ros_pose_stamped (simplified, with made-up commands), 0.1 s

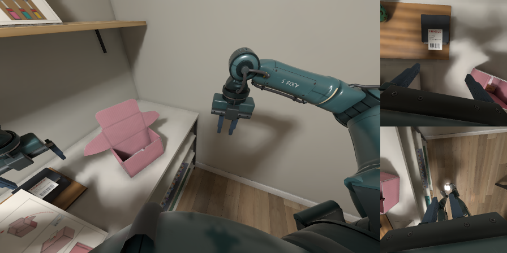R 385 -222 1131, 1 1 -100, -48 -88 -1, 27. L 442 383 1059, 15 15 -98, 66 -75 -1, 110. Base. Head -15 41. Camera 110 -22 1425, 72 -20 -66, -27 -96 0
right_pose: {position: {x: 0.3848, y: -0.2222, z: 1.1305}, orientation: {x: -0.969, y: 0.246, z: -0.002, w: 0.007}}
right_gripper: {position: 0.0271}
left_pose: {position: {x: 0.4422, y: 0.3831, z: 1.0586}, orientation: {x: -0.931, y: -0.350, z: -0.096, w: 0.042}}
left_gripper: {position: 0.1100}
base: {forward: 0.0000, left: 0.0000, turn_left: 0.000}
head: {pan: -0.269, tilt: 0.721}

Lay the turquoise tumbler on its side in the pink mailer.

right_pose: {position: {x: 0.3849, y: -0.2222, z: 1.1303}, orientation: {x: -0.969, y: 0.246, z: -0.002, w: 0.007}}
left_pose: {position: {x: 0.4266, y: 0.4358, z: 1.0545}, orientation: {x: -0.925, y: -0.361, z: -0.107, w: 0.051}}
base: {forward: 0.0000, left: -0.0002, turn_left: 0.000}
head: {pan: -0.268, tilt: 0.721}
